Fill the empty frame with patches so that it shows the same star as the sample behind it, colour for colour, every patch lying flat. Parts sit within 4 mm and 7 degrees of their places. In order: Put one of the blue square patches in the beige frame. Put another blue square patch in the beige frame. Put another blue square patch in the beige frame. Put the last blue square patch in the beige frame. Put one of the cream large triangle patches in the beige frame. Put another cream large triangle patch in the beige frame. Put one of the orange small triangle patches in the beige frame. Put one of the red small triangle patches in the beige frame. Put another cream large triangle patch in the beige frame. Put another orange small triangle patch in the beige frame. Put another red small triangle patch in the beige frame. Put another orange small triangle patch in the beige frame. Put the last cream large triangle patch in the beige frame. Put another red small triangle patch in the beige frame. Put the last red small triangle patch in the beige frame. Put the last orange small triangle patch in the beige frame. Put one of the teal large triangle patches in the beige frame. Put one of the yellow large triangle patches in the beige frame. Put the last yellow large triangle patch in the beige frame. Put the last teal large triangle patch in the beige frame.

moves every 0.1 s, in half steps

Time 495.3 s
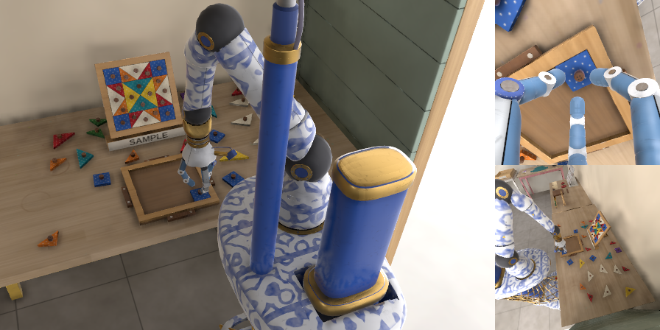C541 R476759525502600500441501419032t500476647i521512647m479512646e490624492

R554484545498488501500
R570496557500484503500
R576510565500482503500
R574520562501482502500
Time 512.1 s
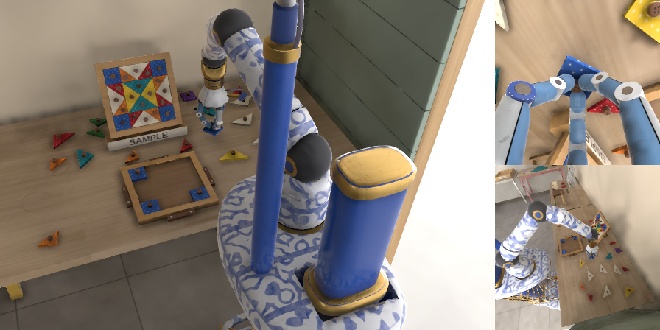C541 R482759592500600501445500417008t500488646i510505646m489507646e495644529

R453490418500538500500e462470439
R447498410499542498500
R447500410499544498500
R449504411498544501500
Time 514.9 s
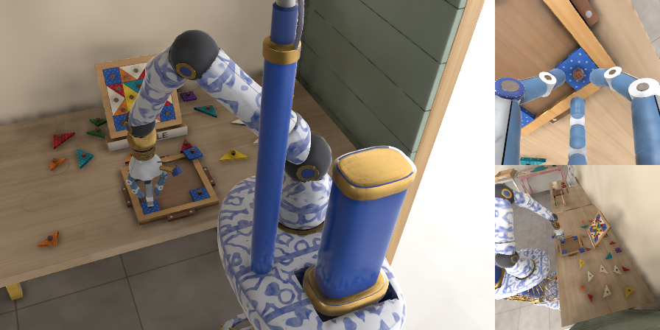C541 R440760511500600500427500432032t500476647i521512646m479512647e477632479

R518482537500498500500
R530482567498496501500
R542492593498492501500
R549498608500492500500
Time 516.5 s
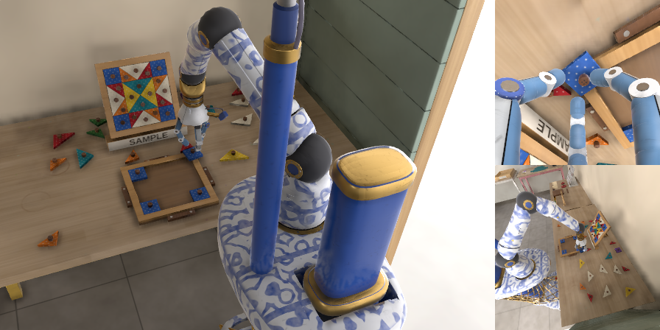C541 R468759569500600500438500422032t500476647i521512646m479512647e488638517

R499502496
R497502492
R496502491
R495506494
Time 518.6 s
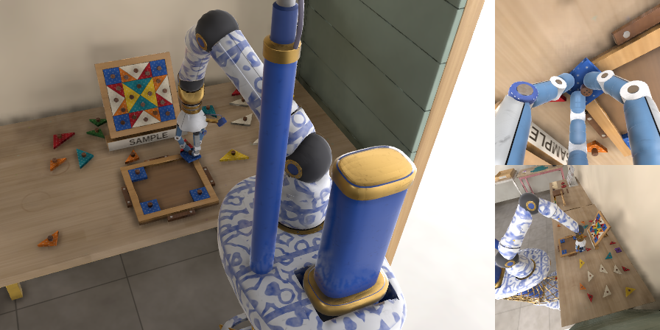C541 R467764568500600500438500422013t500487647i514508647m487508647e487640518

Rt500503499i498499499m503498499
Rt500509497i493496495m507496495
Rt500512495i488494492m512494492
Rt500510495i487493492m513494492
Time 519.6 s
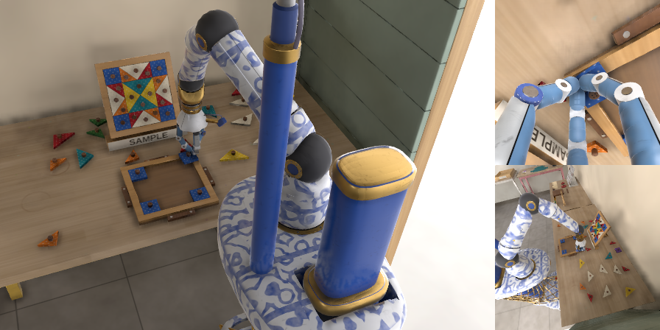C541 R467764568500600500438500422002t500493646i509505647m491505647e487640518

Rt500502501i496498500m504498500
Ri495497500m505498500
R500498500i495497499m505497499
R502492499t500505498i494497497m507497497
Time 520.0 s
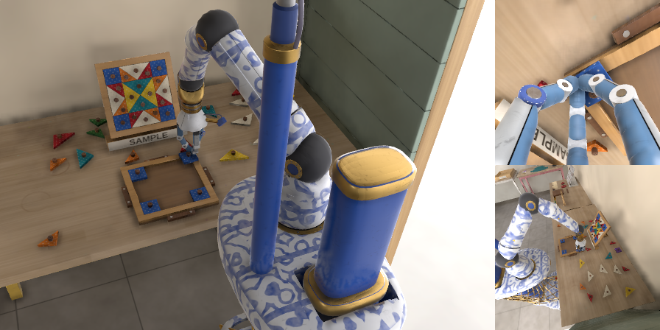C541 R467763568500600500438500422000t500494647i507504648m492504648e487640518

R502480499i494497496m507496496
R500466500t500506497
R498466497500502500500
R492478486500506500500
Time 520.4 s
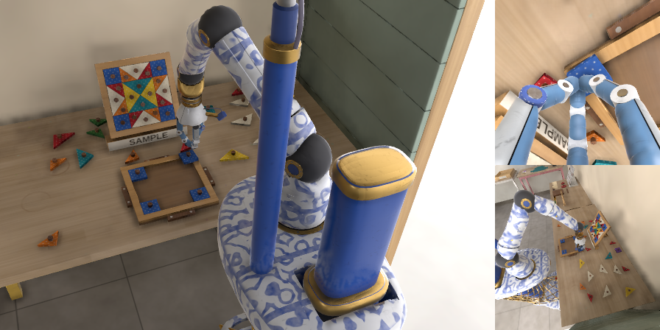C541 R467757567500600500437500423000t500495647i507505647m493504648e488636515

R482494473499512498500t500505498
R476510461499518498500t500504498m506497496e474504472
R474518459500518500500
R479516466500514500500i495497497
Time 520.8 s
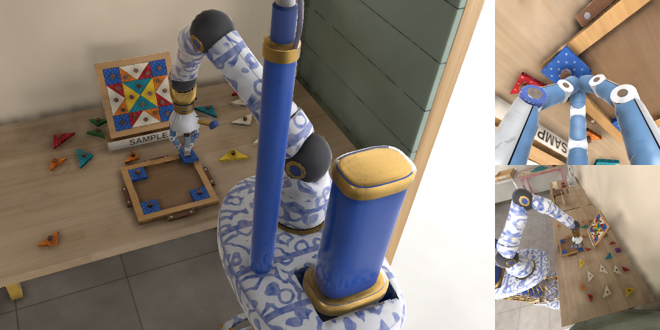C541 R462759559500600500428500431000t500495647i507505647m493505647e484636510

R489510478500508500500
R495504494500504500500
R499500498m505497497
hold
Rt500503498
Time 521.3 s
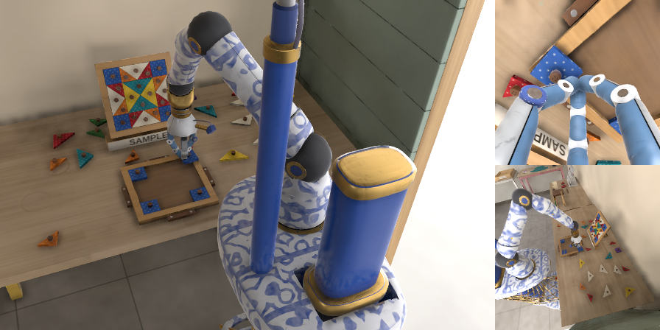C541 R461760557500600500426500433000t500495647i507505647m493505647e483637509

R506494511500494500500t500502498i497498497m504498497
R517484532500484500500t500493499i503502499m497502499
R521480542500482500500t500484500i511506500m489507500
R514488525t500481500i514508500m486508500
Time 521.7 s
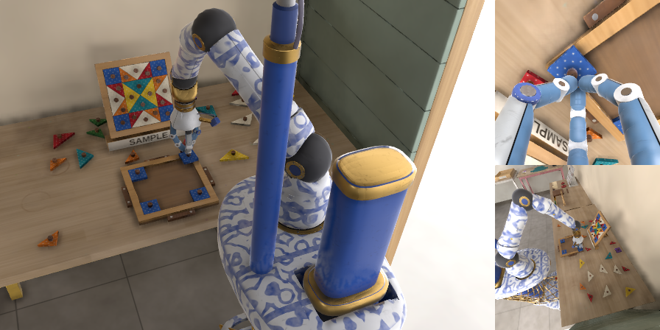C541 R464758563500600500432500427008t500488646i510507646m490507646e486636512

hold
Rt500494500
Ri502501500
Rm499500500
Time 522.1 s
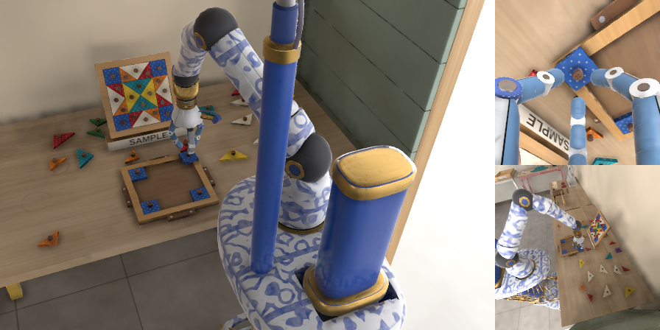C541 R464757563500600500433500426034t500475646i521513646m479513647e486636512

R500506500t500501500i500499500m500499500
R500510500
R500512500
R499510498
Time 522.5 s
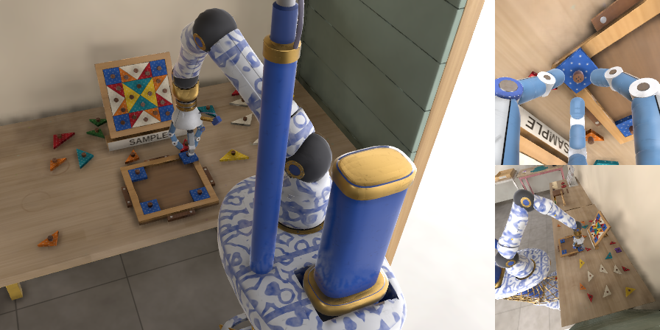C541 R464759563500600500433500426033t500476646i521512646m479512647e485637513

R499510498
R500512500
R501512502
R503510500
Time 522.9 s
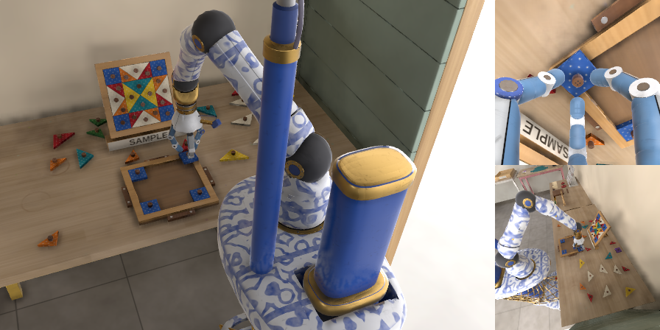C541 R464762563500600500433500426033t500476646i521512646m479512647e485638514

R502510499
R500510500
R500506500
R500502500
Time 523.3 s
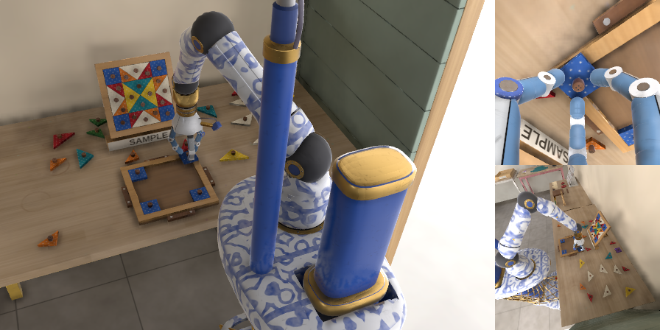C541 R464764563500600500433500426033t500476646i521512646m479512647e484640515

hold
hold
Rt500503500i498499500m503498500
Rt500504500i496498500m505498500
Rt500504500m505497500
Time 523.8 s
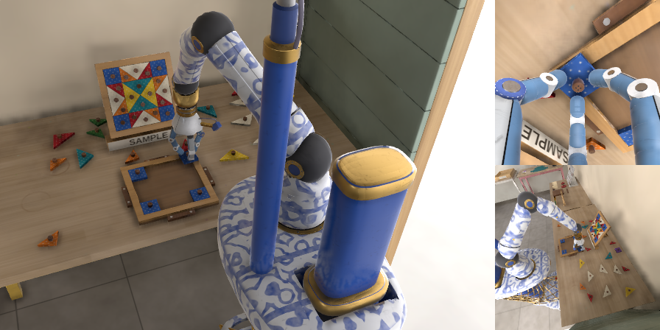C541 R464764563500600500433500426027t500479646i519511646m482511647e484640515

Rt500504500i496498500m505497500
Rt500504500i496498500m505497500
Rt500504500i496498500m505497500
Rt500504500i496498500m505497500
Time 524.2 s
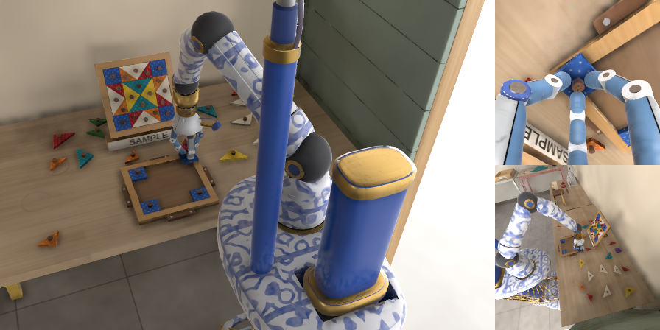C541 R464764563500600500433500426016t500484646i515509646m487507647e484640515

Rt500504500i496497500m505497500
Rt500504500i496497500m505497499
Rt500504500i496497500m505497499
Rt500502499i497498498m504498498
Rt500506497i492495495m509495495
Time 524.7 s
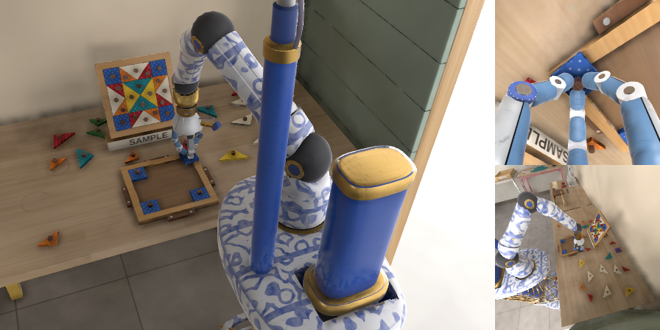C541 R464764563500600500433500426010t500487647i512507648m490506648e484640515

Rt500509494i487493491m514492491
Rt500510495i486493492m514492491
R500498500
R500492500
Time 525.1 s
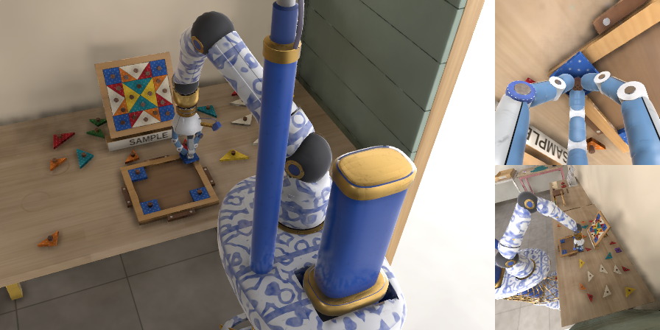C541 R464764563500600500433500426008t500487646i511506646m491505646e484640515

R500482500
R500470500
R498468494500502500500
R488490474500512500500
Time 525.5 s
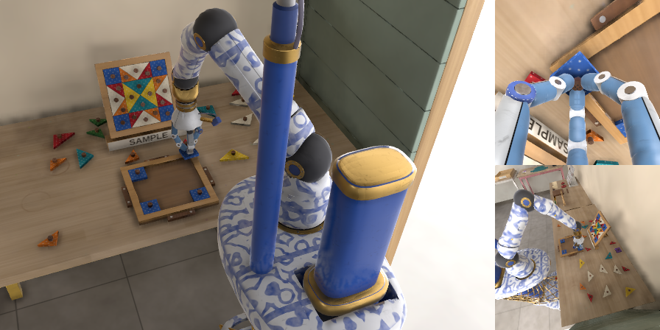C541 R464759563500600500433500426008t500487646i511506646m491505646e486636512

R480514460500518500500e478504471
R486516471500512500500e480506480
R494504489e492502493
hold
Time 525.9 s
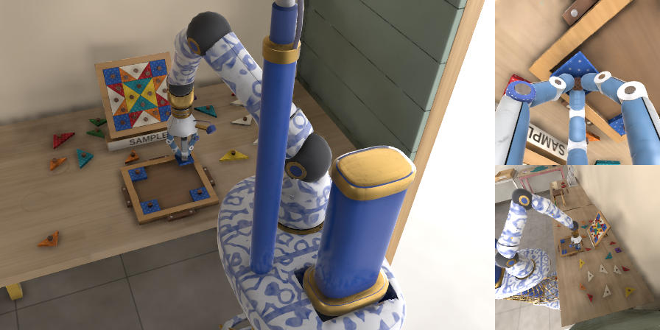C541 R461760557500600500426500432008t500487646i511506646m491505646e483637508

R500500500
hold
R500504500
R498508501503502500500
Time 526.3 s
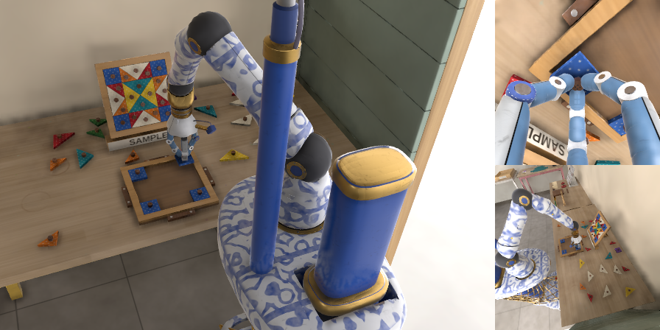C541 R461761557500600500426500432008t500487646i511506646m491505646e483637509

R497512500
R499512498503500500500
R500510500
R500510500
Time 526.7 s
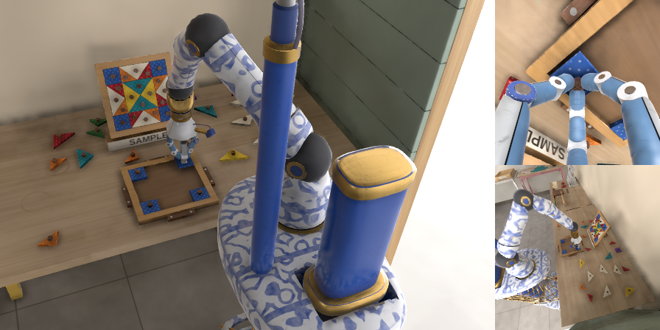C541 R460763557499600502426501433008t500487646i511506646m491505646e482638509

R500512500
R500512500
R501510502
R501506504
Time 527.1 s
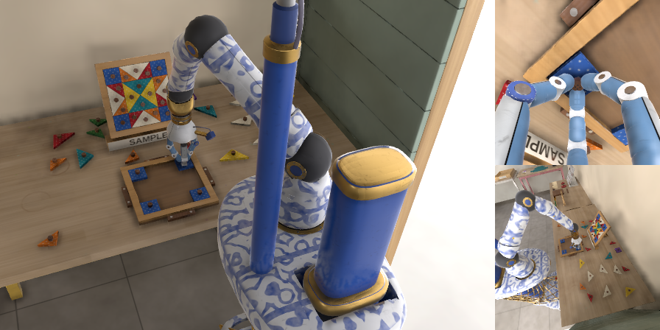C541 R460766558500600502426501433008t500487646i511506646m491505646e481640510

R502502506
R502500506
Rt500510495i488492493m513493492
hold
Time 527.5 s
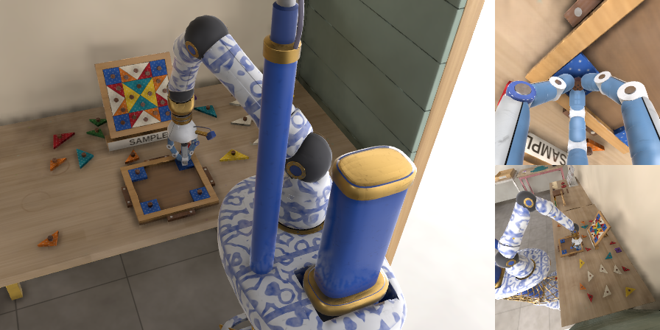C541 R460766558499600502426501433008t500487646i512506646m491505646e481640511

hold
Rt500507497i491495495m509495495
R500502500t500502499i497498499m503499499
Rt500499500i501500500m499500500
R500500500t500498500i501501500m499501500
Rt500498500i501501500m498501500
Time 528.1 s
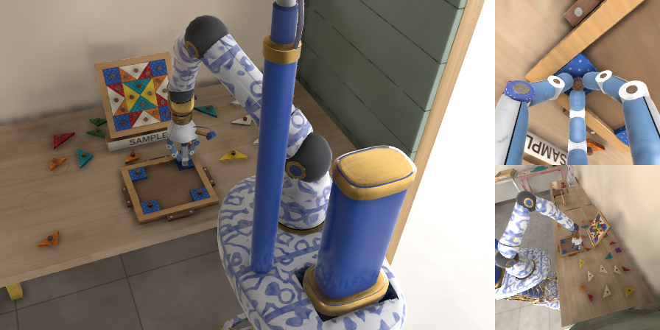C541 R460766558499600502426501433012t500485646i514508647m490506647e481640511

Rt500498500i502501500m498501500
R500496500t500494500i505503500m493504500
R500490500t500492500i508505500m490506500
R500472500i506503500
R502456503i503502500
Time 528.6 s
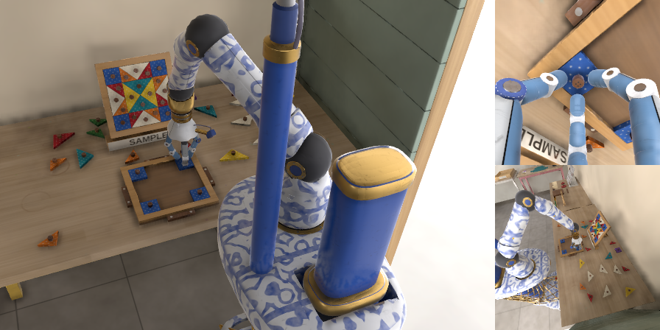C541 R460763559499600502426501433028t500478646i520511647m482511647e482638510

R516458518
R530472537500498500500t500499500
R550486563498498501500
R565494584498496501500e530512553
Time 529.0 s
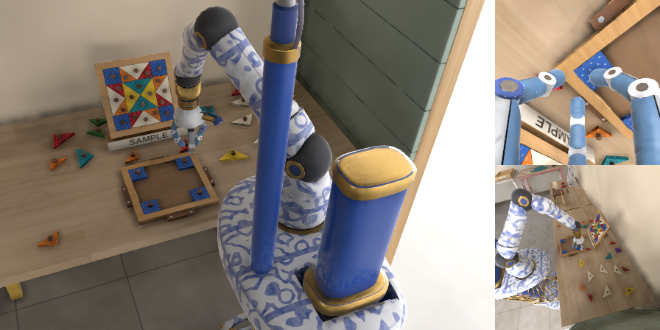C541 R467757566499600502426500432031t500476646i521512647m479512647e487635513

R574500592
R574500592500496500500
R574500592500496500500
R575500591500496500500
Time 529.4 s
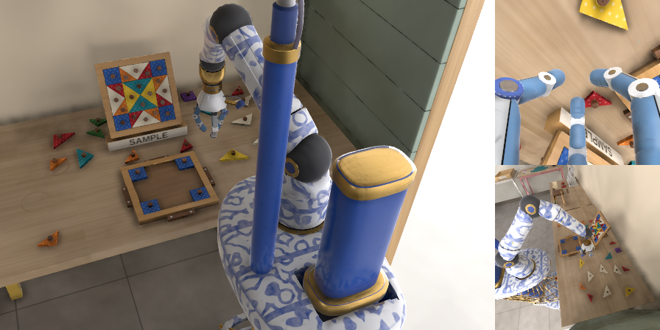C541 R483757586499600501429500430032t500476646i521512647m479512647e495640526

R574500592500496500500e535534556
R574502592500496500500e535540554
R574508592
R571514589500498500500
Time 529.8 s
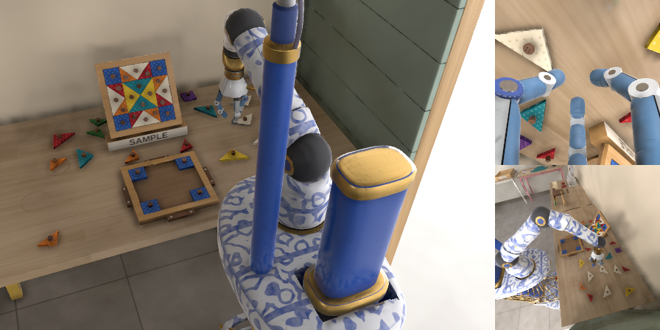C541 R499758605500600500431500428032t500476646i520512647m479512647e504649539

R556520568
R538522544503498500500
R516512521
R505504506
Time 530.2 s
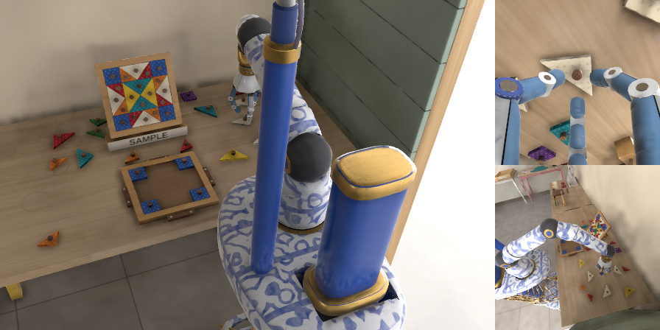C541 R509761616500600499432500427032t500476646i520512647m479512647e510658546

hold
hold
hold
hold
R500518500t500504500i496498500m505497500
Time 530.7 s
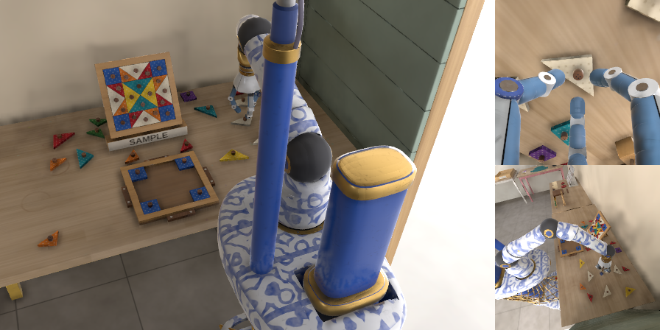C541 R509761616500600500432500427032t500476646i520512647m479512647e510657546

R498536501
R498534501t500504500i496498500m505497500
R500520500t500504500i496497500m505497500
R502508499t500504500i496497500m505497500
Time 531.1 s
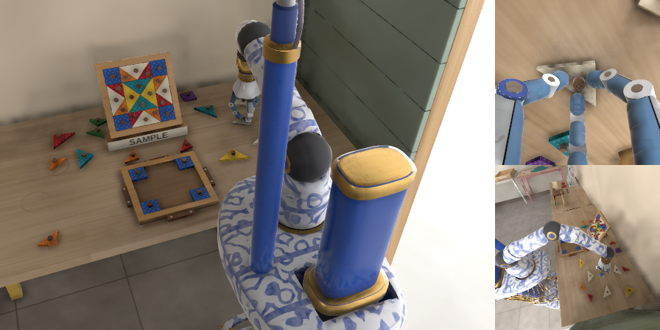C541 R508768616500600500432500427021t500481646i516510647m485509647e510661548

Rt500504501i496497500m505497500
Rt500504501i495498500m505497500
Rt500505500i495498500m505497500
Rt500506499i499500499m501499499
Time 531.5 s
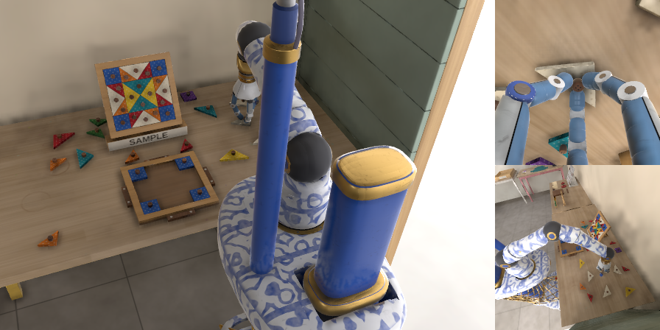C541 R508768616500600500432500427011t500486647i513507647m489506648e510661548

Ri500500499
R500492500t500504498i493496496m508496496
R500482500t500507496i487492493m514493493
R500470500t500510494i483490490m517491490
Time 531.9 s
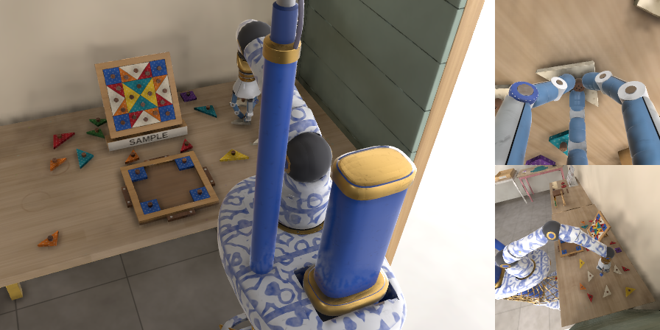C541 R508766616500600500432500427009t500488647i512507647m490505647e510660547

R498462497i483491491m516492491
R490458480500512500500e483466478
R479460458500528500500i484492492
R463474430499548498500
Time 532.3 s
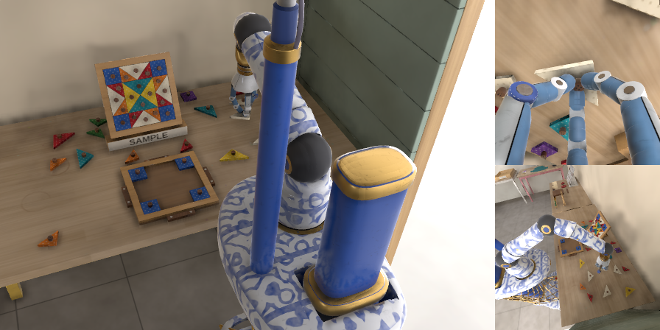C541 R506758612500600501425500434008t500489646i512506647m491505647e507652542

R453490410499564498500
R447498400499570498500
R448498397499572498500
R448498397497572500500e446464428
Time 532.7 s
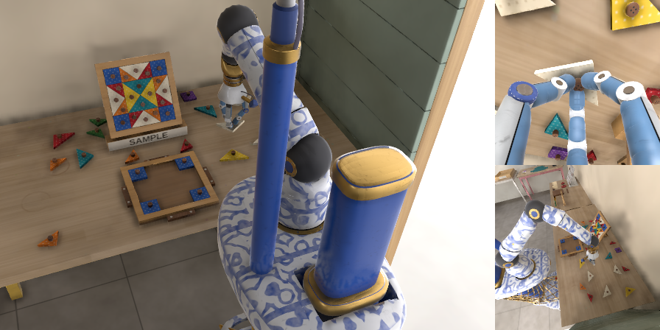C541 R497757594499600502404500472008t500489646i512506647m491505647e497641529

R448500397498572501500e449472426
R448500397500570500500e455474424
R449500398499570498500e459478421
R449500398497570500500e461482422
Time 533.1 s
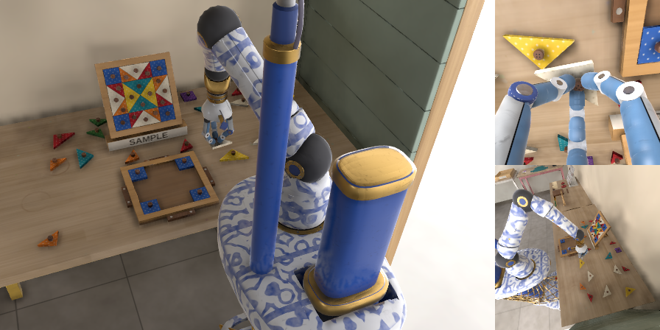C541 R484756570499600503405498531008t500489646i512506647m491505647e487635512

R449502398498572501500t500509495m515494491e465486419
R447504400498572501500e466492418
R451510404498568501500i483493490e469498421
R462516426498552501500
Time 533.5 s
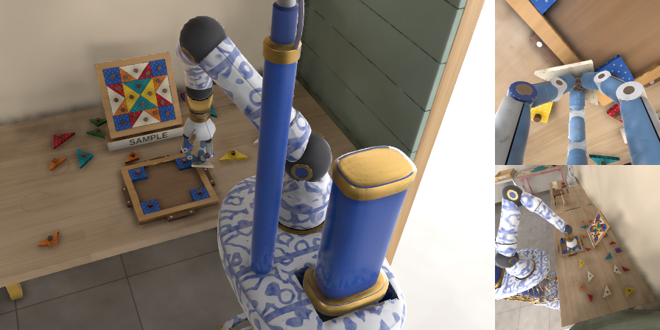C541 R473757551498600503429496571008t500488646i512506647m491505647e479633494

R477520450498536501500
R488514474498518501500
hold
hold
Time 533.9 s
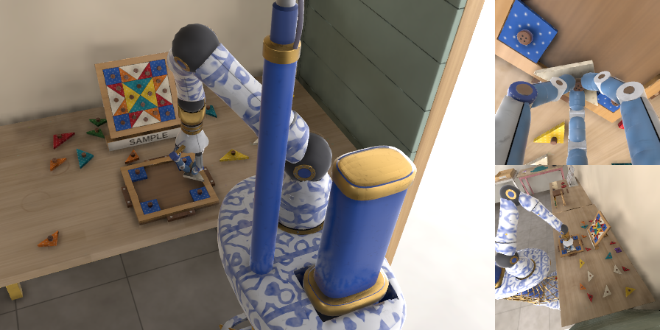C541 R468761541498600503447496585008t500488646i512507647m491505647e477634490

hold
hold
hold
R501504502500504500500
R501508502501508502500m516495492
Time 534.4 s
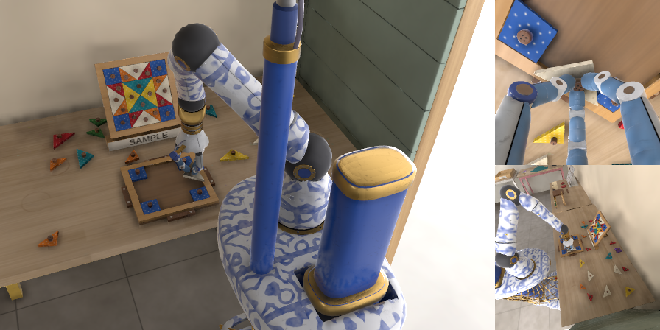C541 R469761542498600503448496585008t500488646i512507647m491505647e477634490

R503510500504510502500
R503510500504508502500
R500512500502506503500
R500512500
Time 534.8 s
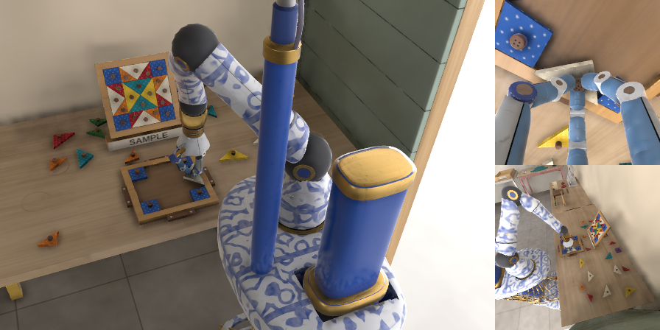C541 R469763542496600505453493588008t500489646i512507647m491505647e477635491

R502510499
R502510499
R500510500
R501506502
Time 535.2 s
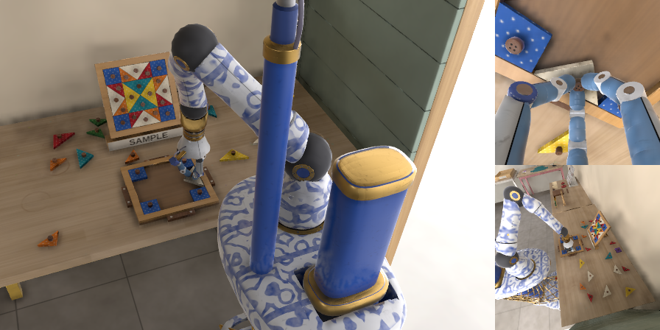C541 R469766542496600506453493588008t500489646i512507647m491505647e476636493

R504502502
hold
hold
Rt500508497i484494492m515495492
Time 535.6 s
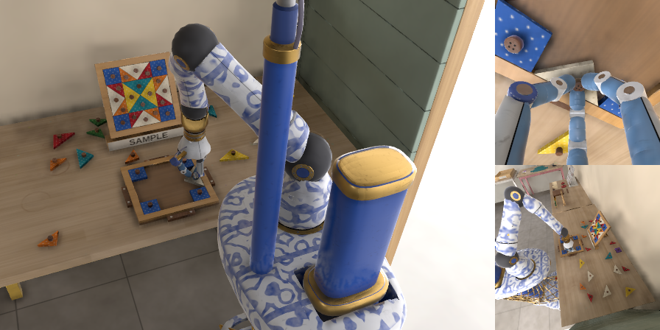C541 R469766542496600506453493588008t500489646i512507647m491505647e476636493

R500502500t500503499i493497497m507498497
Rt500499500i501500500m499500500
Rm499501500
Rt500498500i501501500m498501500
R500500500t500498500i501501500
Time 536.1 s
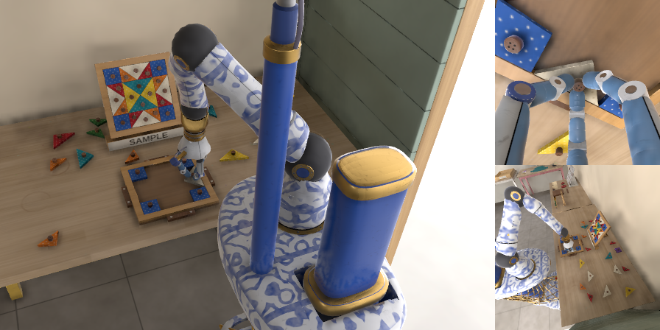C541 R469766542496600506453493588011t500487646i514508647m489506647e476636493

R500498500t500496500i503502500m496502500
R500492500t500489500i508505499m489507500
R500472500i507504499
R502456503i504503500m493504500
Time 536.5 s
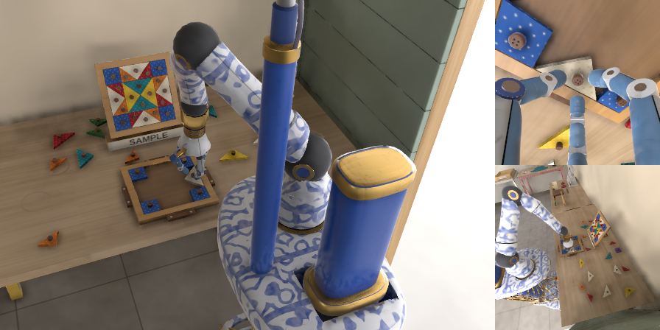C541 R469762542496600506453493588030t500477646i520511646m480511647e477635492

R516458515499504498500t500498500
R535470534499508498500e509492506
R559486556496514498500
R578496574496520498500
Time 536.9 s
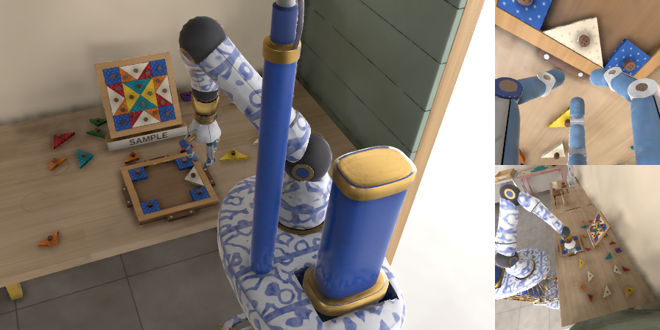C541 R479757551497600504460495592032t500476646i521512647m479512647e480632494

R587500583496522498500
R587500583496522498500e513524570
R585500581495520496500e511530569
R585500581495520496500e515532571
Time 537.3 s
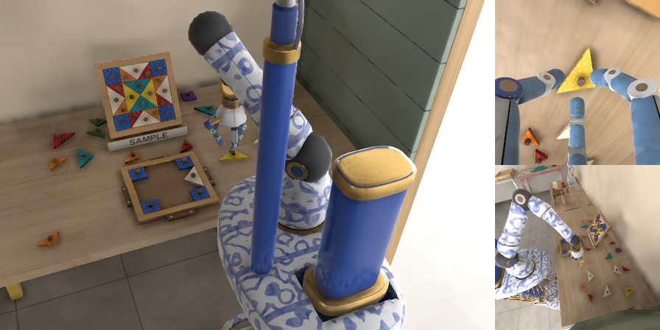C541 R496757566499600501474499596032t500476646i521512647m479512647e483637509

R587500580499522498500e523530570
R588502581500522500500e528532571
R587508580500522500500
R583514578502520499500
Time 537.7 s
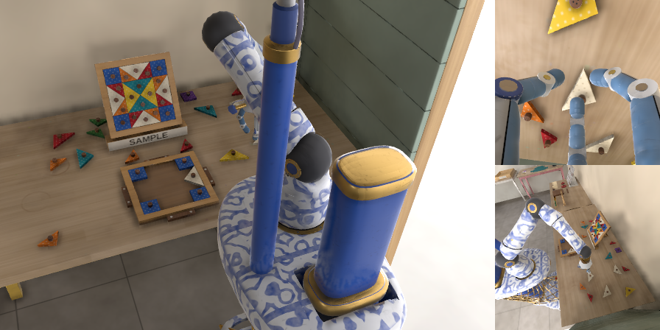C541 R517758585500600499492501600032t500476646i521512647m479512647e490644525

R566520561502516499500
R543520540503510500500
R519514518
hold
